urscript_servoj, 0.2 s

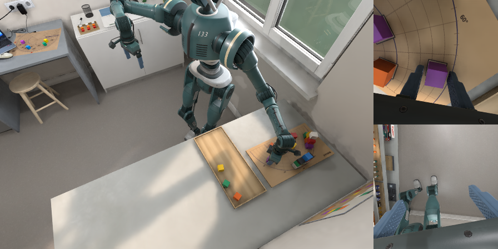R joints 103 62 -87 127 -76 98 -114, 348 -229 355, 0 0 -100, 0 -100 0, 110. L joints -23 28 53 88 35 -95 58, 155 614 33, 0 0 -100, 97 25 0, 42. Torso joints 485. Base. Camera 763 606 1050, -37 -40 -83, -70 72 -3
servoj([1.7965, 1.0779, -1.5173, 2.2129, -1.3320, 1.7054, -1.9870]) # right
rq_move(0) # right
servoj([-0.4019, 0.4876, 0.9321, 1.5417, 0.6120, -1.6622, 1.0144]) # left
rq_move(158) # left
set_torso([0.485])
set_base([0.000, 0.000, 0.0000])

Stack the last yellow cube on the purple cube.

servoj([-0.4035, 0.4911, 0.9374, 1.5520, 0.6154, -1.6746, 1.0175]) # left
set_base([0.000, 0.000, 0.0001])
